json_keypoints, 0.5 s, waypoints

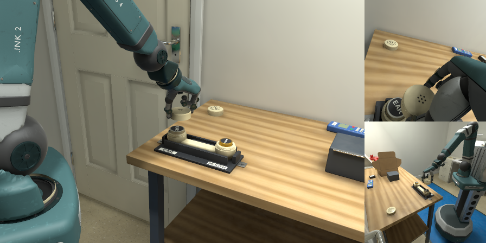R 475 223 127, 2 33 -95, 100 4 4, 36, tips 15 11 124, 15 78 125, 6 44 63. Base. Camera 106 -577 480, 39 83 -40, 91 -42 1
{"arm": {"points": [472.2, 183.5, 240.1, 447.0, 221.6, 125.7, 502.5, 223.8, 127.7], "thumb": [14.6, 10.7, 124.5], "index": [14.9, 78.1, 125.2], "middle": [6.5, 44.4, 63.4]}, "base": [0.0, 0.0, 0.000]}

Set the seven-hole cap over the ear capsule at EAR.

{"arm": {"points": [479.4, 214.9, 196.3, 459.8, 251.9, 82.1, 499.7, 255.5, 83.4], "thumb": [15.3, 25.5, 123.3], "index": [16.2, 64.6, 123.4], "middle": [6.5, 44.5, 63.3]}}
